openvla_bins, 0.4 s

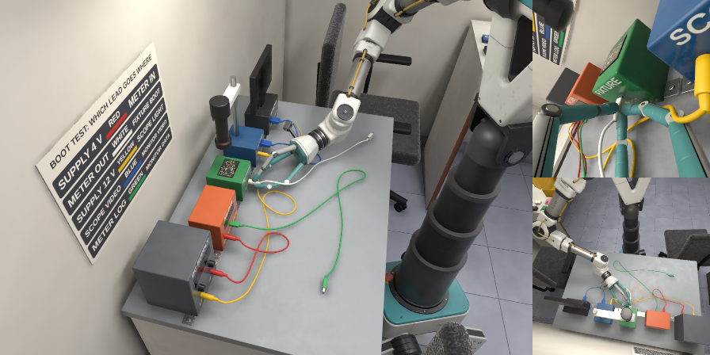R -28 12 1106, -80 55 -23, 15 56 81, 0, tips 0 -10 196, 2 4 200, -4 3 200. Base. Camera 1635, 0 -70 -71

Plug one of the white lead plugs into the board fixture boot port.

124 126 127 138 130 126 113 128 128 128 128 128 128 128 128 128 128 128 128
